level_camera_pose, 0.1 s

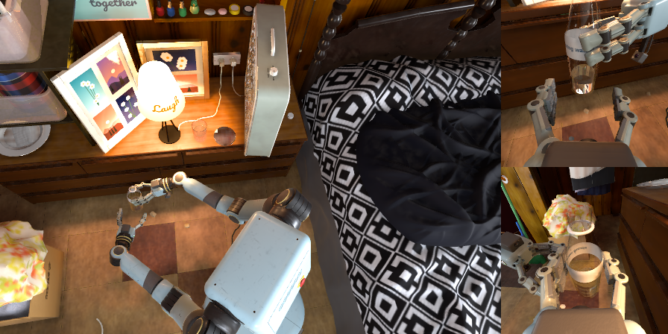R -394 1414 497, -93 19 -30, -29 11 95, 58. L -396 1466 430, 3 40 92, 99 10 -7, 90. Camera 1942, 9 90 43, 99 -10 0
R401853374407519470471511595058 L401866357503540592599510493090

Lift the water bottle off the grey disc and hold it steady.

R402850375407519470471511595057 L402868366502539592599510494090
